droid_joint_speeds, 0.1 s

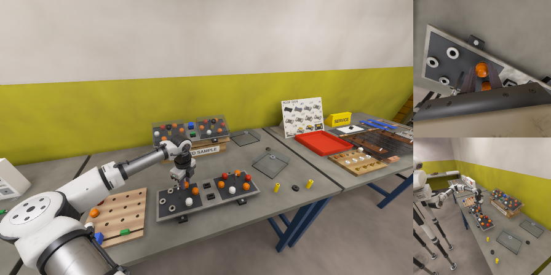R joints -50 95 88 114 -96 -90 -104, 688 -56 65, 0 1 -100, 64 -76 0, 26. Torso joints 620. Base. Camera 255 -26 583, 81 -25 -53, -29 -96 0

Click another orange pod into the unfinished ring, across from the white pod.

[0.02, -0.09, 0.11, -0.02, 0.11, 0.05, 0.00, 0.85, -0.001, 0.000, 0.000, 0.00]
